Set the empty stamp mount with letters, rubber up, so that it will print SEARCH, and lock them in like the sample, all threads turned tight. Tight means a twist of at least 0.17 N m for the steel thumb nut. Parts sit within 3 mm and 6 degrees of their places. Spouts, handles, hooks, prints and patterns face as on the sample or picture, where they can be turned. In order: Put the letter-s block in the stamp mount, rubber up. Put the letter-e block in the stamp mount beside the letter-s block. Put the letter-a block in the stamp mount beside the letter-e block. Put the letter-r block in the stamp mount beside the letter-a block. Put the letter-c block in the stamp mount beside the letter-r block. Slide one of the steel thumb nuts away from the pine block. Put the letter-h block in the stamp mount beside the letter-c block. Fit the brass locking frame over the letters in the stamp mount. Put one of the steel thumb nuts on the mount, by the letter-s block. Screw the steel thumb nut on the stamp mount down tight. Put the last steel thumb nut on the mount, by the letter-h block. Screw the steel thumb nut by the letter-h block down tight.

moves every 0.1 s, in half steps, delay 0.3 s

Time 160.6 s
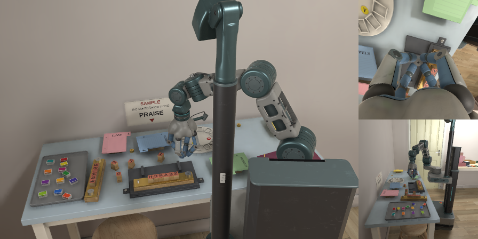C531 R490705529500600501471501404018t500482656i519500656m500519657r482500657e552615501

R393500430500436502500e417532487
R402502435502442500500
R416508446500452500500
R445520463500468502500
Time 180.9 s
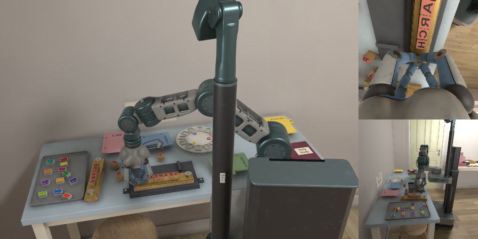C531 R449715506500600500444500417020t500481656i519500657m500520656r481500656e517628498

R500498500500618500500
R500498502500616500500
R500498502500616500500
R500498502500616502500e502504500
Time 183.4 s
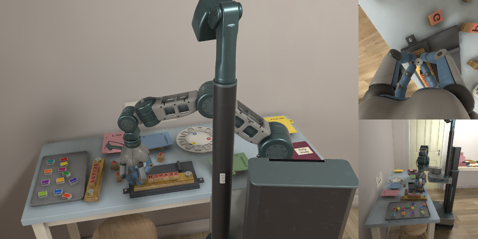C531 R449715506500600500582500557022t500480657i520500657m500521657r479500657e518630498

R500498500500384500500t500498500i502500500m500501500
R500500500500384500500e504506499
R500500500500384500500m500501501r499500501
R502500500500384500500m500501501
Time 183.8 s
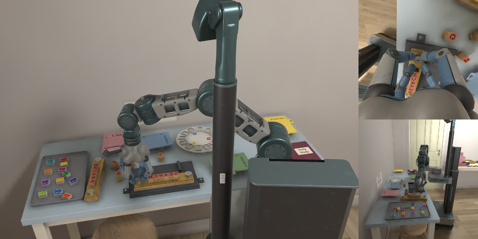C531 R449713506500600500531500595027t500477657i523500657m500523657r477500657e518628498

R500500500500382500500
R500498500500382500500
R500498500502384500500
R500500500502384500500
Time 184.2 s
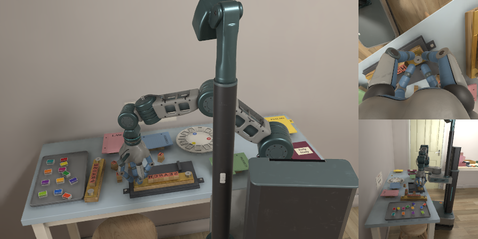C531 R449713506500600500449500586029t500476657i524500657m500524657r476500657e518629499

R500500500500384498500e498504500
R500500500500384498500
R500500498500384500500
R500500498500384500500
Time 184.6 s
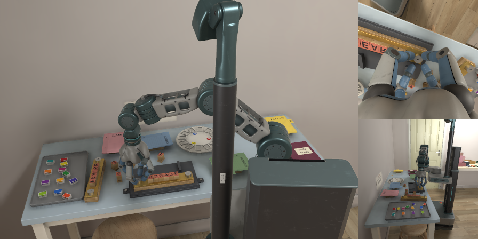C531 R449713506499600500402499518030t500476657i524500657m500524658r476500658e518628498

R500500500500384500500
R500500500500382500500
R502500500502382500500e503504497
R502500500502384500500
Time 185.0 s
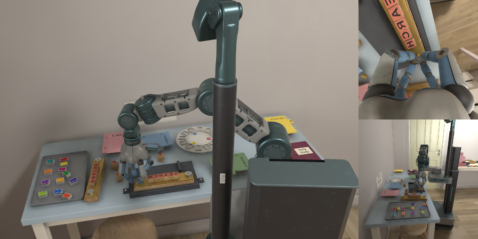C531 R449713506500600500422500438030t500476657i524500657m500524658r476500658e518628499

R500500500500384500500
R498502500500384500500
R500506500500384500500
R502510500502386500500
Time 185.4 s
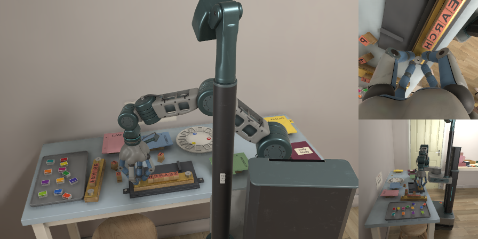C531 R449713506500600500496500400030t500476657i524500657m500524658r476500658e518628499

R500512500502406500500
R500508500500436500500e498508500
R500504500500464500500e504510499
hold
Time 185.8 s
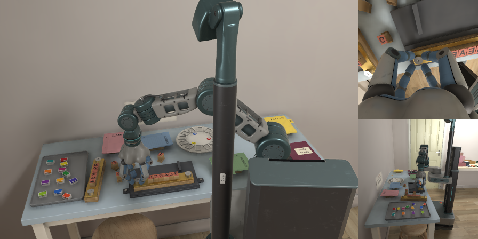C531 R449714506500600500572500430030t500476657i524500657m500524658r476500658e517628499

hold
hold
hold
R502498500500514500500t500504501i496500501m500494500r506500500
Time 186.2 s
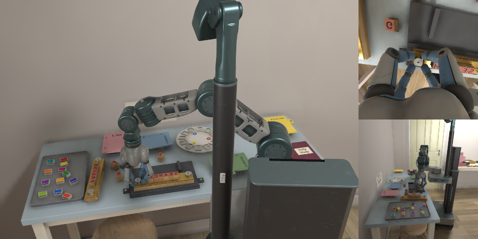C531 R449715506500600500590500457030t500476657i524500657m500524658r476500658e517629498

R502500500500532500500
R500500500500566500500t500505500i495500500
R500500500500594500500t500503498i496500498m500496498r505500498
R500500500500610500500t500502499i498500499m500499499r502500499
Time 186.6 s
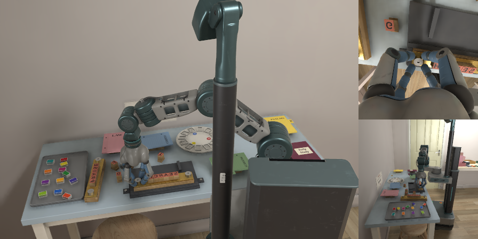C531 R449715506500600500588500453028t500476657i524500657m500523658r477500658e517629498

R500500500500616500500t500502500
R500498500500618500500t500501500m500498499r503500499
R500498500500616500500t500504498i494500497m500492497r508500496e504506499
R500500500500616500500t500507496i489500495m500487494r513500494
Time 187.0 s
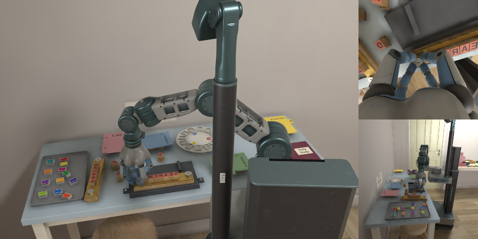C531 R449715506500600500536500407021t500480657i520500657m500520658r480500658e517628498

R502498500500616500500i488500494r513500494
R502498500500616500500t500507497m500487494r513500494
R500498500500618500500t500507496i488500494r514500493
R500498500500618500500m500487493
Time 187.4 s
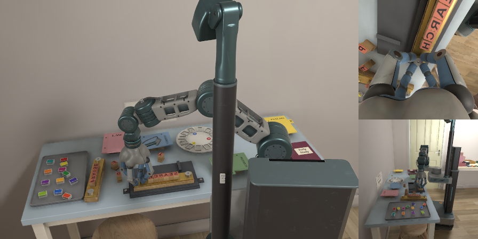C531 R449715506500600500463500407019t500481657i519500657m500519657r481500657e517629498

R500498500500616502500e506504499
R500498500500616502500
R500498500500616500500
R500498500498616500500
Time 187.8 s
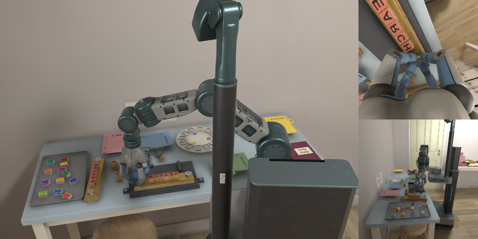C531 R449715506500600500405501467018t500481656i518500657m500518657r482500657e517629498

R500498500500616500500
R502498500500618500500
R500498500500618500500e506504499
R500498500500616502500
